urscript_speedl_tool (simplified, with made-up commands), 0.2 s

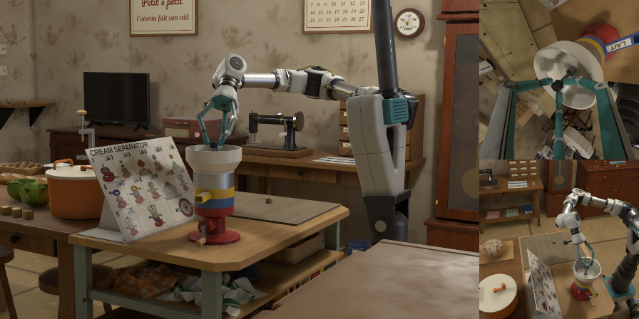R -71 241 1959, -16 74 -65, 93 33 15, 27, tips 0 -22 199, 15 8 199, -18 11 200. Base. Camera 526, 0 14 99, 100 -1 0

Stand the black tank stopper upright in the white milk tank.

speedl(in_tool([-0.014, 0.020, -0.122, 0.00, 0.00, 0.00]), a=5)
rq_move(190)
set_thumb([0.000, -0.016, 0.005])
set_index([0.029, 0.017, 0.000])
set_middle([-0.017, 0.011, 0.000])
set_base([0.000, 0.000, 0.00])
